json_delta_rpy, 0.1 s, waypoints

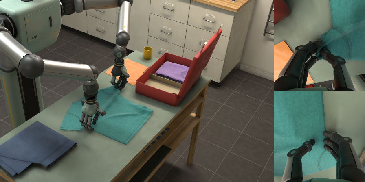R 518 -71 18, -1 -2 -100, 1 -100 2, 22, tips 0 -21 145, 23 19 147, 0 19 147, -23 19 147. L 417 291 20, -1 -1 -100, -40 -92 1, 0, tips 0 8 145, 23 -1 145, 0 -10 149, -23 3 145. Base. Camera 1434 -1076 1190, -44 69 -58, 82 57 5

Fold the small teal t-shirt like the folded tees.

{"right": {"position": {"x": -0.7, "y": -0.6, "z": -2.3}, "rotation": {"roll": 0.8, "pitch": 0.5, "yaw": 0.0}, "thumb": {"thumb_x": 0.0, "thumb_y": -0.6, "thumb_z": 0.2}, "index": {"index_x": 0.0, "index_y": 1.7, "index_z": 0.9}, "middle": {"middle_x": 0.0, "middle_y": 0.2, "middle_z": 0.1}, "ring": {"ring_x": 0.0, "ring_y": 0.5, "ring_z": 0.7}}, "left": {"position": {"x": 0.2, "y": 2.4, "z": -1.0}, "rotation": {"roll": 0.6, "pitch": -0.2, "yaw": -0.3}, "grip": 0.01, "thumb": {"thumb_x": 0.0, "thumb_y": -2.0, "thumb_z": -2.0}, "index": {"index_x": 0.0, "index_y": -5.0, "index_z": 1.0}, "middle": {"middle_x": 0.0, "middle_y": 5.0, "middle_z": -3.0}, "ring": {"ring_x": 0.0, "ring_y": -6.0, "ring_z": 1.0}}}
